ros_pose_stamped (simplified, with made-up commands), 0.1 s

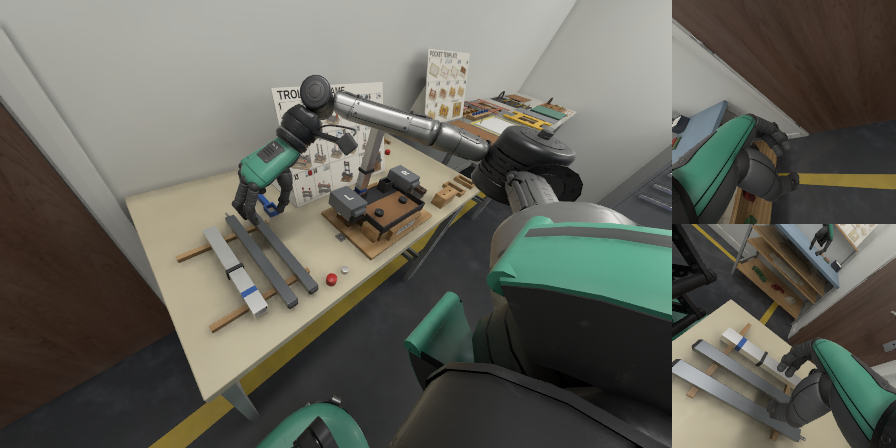R 474 -211 891, 3 3 -100, -1 100 3, 41, tips 15 19 125, 23 75 125, 6 75 125, -10 40 66, -22 39 59. L 391 497 930, 0 0 -100, -90 -44 0, 31, tips 15 -24 125, 24 -70 125, 6 -70 125, -10 -40 66, -21 -39 60. Base. Head -42 34. Camera 169 -59 1200, 46 -55 -69, -65 -74 16
right_pose: {position: {x: 0.4740, y: -0.2112, z: 0.8914}, orientation: {x: -0.005, y: 1.000, z: 0.016, w: 0.013}}
right_gripper: {position: 0.0409}
right_thumb: {thumb_x: 0.0152, thumb_y: 0.0188, thumb_z: 0.1246}
right_index: {index_x: 0.0235, index_y: 0.0748, index_z: 0.1253}
right_middle: {middle_x: 0.0064, middle_y: 0.0746, middle_z: 0.1255}
right_ring: {ring_x: -0.0096, ring_y: 0.0401, ring_z: 0.0660}
right_little: {little_x: -0.0216, little_y: 0.0395, little_z: 0.0593}
left_pose: {position: {x: 0.3914, y: 0.4969, z: 0.9295}, orientation: {x: 0.850, y: -0.527, z: 0.000, w: 0.002}}
left_gripper: {position: 0.0310}
left_thumb: {thumb_x: 0.0153, thumb_y: -0.0238, thumb_z: 0.1245}
left_index: {index_x: 0.0237, index_y: -0.0698, index_z: 0.1251}
left_middle: {middle_x: 0.0060, middle_y: -0.0698, middle_z: 0.1249}
left_ring: {ring_x: -0.0095, ring_y: -0.0403, ring_z: 0.0664}
left_little: {little_x: -0.0214, little_y: -0.0386, little_z: 0.0601}
base: {forward: 0.0000, left: 0.0000, turn_left: 0.000}
head: {pan: -0.732, tilt: 0.596}

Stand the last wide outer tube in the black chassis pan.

right_pose: {position: {x: 0.4891, y: -0.1695, z: 0.8683}, orientation: {x: -0.003, y: 0.997, z: 0.016, w: -0.073}}
right_thumb: {thumb_x: 0.0153, thumb_y: 0.0188, thumb_z: 0.1247}
right_index: {index_x: 0.0233, index_y: 0.0751, index_z: 0.1253}
right_ring: {ring_x: -0.0097, ring_y: 0.0400, ring_z: 0.0658}
right_little: {little_x: -0.0212, little_y: 0.0395, little_z: 0.0586}
left_pose: {position: {x: 0.3913, y: 0.4972, z: 0.9289}, orientation: {x: 0.850, y: -0.527, z: 0.000, w: 0.003}}
left_gripper: {position: 0.0308}
left_thumb: {thumb_x: 0.0154, thumb_y: -0.0235, thumb_z: 0.1246}
left_index: {index_x: 0.0237, index_y: -0.0705, index_z: 0.1248}
left_middle: {middle_x: 0.0064, middle_y: -0.0699, middle_z: 0.1249}
left_ring: {ring_x: -0.0095, ring_y: -0.0403, ring_z: 0.0665}
left_little: {little_x: -0.0211, little_y: -0.0386, little_z: 0.0598}
base: {forward: 0.0000, left: 0.0001, turn_left: 0.000}
